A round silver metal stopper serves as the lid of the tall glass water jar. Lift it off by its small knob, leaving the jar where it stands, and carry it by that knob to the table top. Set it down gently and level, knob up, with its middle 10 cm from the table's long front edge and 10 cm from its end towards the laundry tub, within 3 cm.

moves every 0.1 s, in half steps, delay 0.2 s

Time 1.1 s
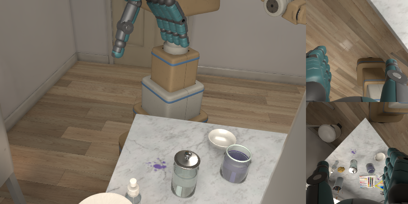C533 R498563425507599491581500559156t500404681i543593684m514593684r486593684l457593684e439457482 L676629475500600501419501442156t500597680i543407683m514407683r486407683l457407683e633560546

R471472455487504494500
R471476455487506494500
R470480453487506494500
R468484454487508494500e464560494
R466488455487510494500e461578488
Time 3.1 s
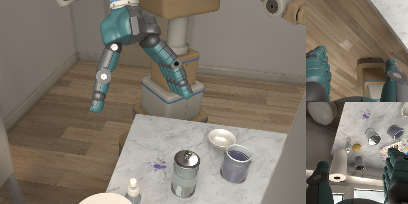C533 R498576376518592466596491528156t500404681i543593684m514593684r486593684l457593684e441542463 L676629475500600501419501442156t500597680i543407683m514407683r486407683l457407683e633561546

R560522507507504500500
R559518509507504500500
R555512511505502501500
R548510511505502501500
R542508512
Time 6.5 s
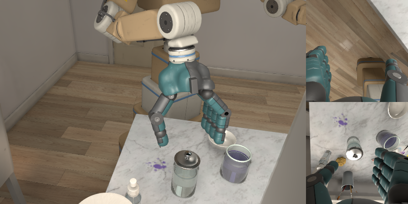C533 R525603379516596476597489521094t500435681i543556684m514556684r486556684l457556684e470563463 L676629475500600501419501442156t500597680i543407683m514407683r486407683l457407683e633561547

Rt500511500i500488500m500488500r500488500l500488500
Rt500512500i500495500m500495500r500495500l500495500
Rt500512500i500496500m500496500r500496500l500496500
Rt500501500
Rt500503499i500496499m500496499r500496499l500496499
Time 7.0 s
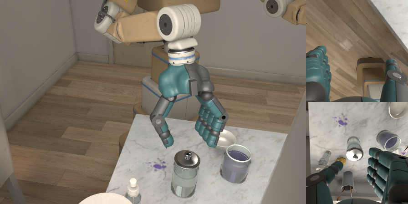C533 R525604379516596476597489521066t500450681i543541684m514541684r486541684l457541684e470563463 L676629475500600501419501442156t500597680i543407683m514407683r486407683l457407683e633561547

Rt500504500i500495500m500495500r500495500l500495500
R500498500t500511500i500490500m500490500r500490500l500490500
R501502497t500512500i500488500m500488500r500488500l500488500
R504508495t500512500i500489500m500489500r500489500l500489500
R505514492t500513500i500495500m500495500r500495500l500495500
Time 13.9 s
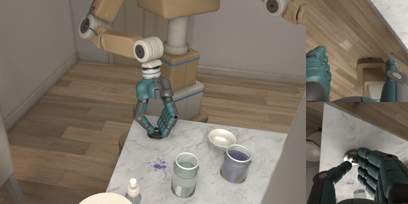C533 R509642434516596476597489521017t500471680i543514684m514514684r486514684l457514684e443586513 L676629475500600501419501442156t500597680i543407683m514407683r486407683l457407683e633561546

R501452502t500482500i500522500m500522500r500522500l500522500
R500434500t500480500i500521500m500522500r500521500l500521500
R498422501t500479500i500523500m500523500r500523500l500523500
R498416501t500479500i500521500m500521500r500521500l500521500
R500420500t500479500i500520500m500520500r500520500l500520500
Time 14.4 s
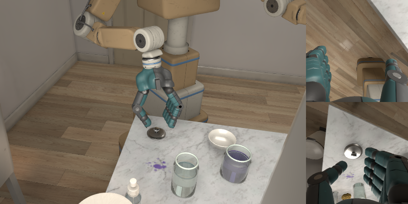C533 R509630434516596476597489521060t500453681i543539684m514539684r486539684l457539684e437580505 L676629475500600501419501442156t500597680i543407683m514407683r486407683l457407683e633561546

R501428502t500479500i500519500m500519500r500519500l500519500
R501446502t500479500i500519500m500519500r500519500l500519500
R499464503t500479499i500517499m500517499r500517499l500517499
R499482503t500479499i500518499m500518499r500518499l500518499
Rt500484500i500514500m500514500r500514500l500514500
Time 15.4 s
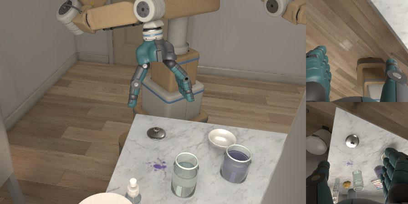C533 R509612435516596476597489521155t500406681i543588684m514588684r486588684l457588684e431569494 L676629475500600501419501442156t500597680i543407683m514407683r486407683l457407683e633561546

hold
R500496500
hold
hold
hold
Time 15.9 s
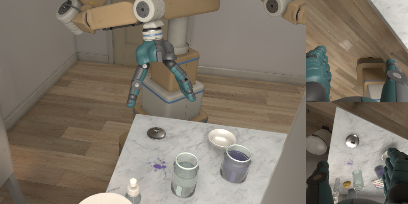C533 R509611434516596476597489521156t500404680i543593683m514593683r486593683l457593683e431569494 L676629475500600501419501442156t500597680i543407683m514407683r486407683l457407683e633561546

hold
hold
hold
hold
hold
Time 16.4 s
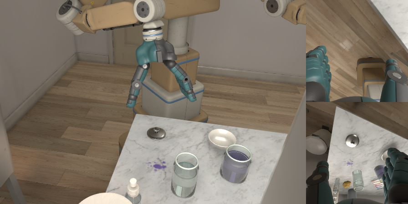C533 R509611434516596476597489521156t500404680i543593683m514593683r486593683l457593683e431569494 L676629475500600501419501442156t500597680i543407683m514407683r486407683l457407683e633561546

hold
hold
hold
hold
hold
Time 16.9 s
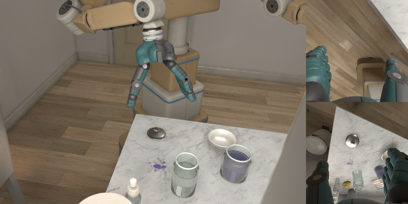C533 R509611434516596476597489521156t500404680i543593683m514593683r486593683l457593683e431569494 L676629475500600501419501442156t500597680i543407683m514407683r486407683l457407683e633561546

done
